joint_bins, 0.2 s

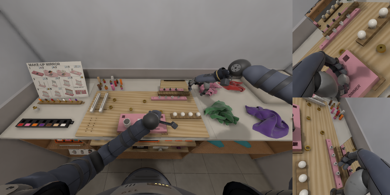R joints 88 67 -91 94 106 -54 -28, 558 -306 1034, 0 0 -100, 64 77 0, 54, tips 15 13 124, 23 82 126, 6 81 125, -10 41 66, -21 39 59. L joints 22 3 -55 111 -3 -91 42, 428 -68 880, -2 -4 -100, -97 26 1, 19, tips 15 -30 124, 24 -63 125, 6 -65 125, -10 -43 56, -22 -42 51. Torso joints 745. Base. Head 0 48. Camera 129 0 1455, 67 0 -74, 0 -100 0

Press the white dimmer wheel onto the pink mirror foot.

128 128 128 128 128 128 128 143 128 128 128 128 128 128 128 128 128 128 128 128 128 128 128 127 128 128 126 128 131 128 9 128 128 128 128 128 128 128 128 128 128 128 128 128 128 128 128 128 128 128 128 128
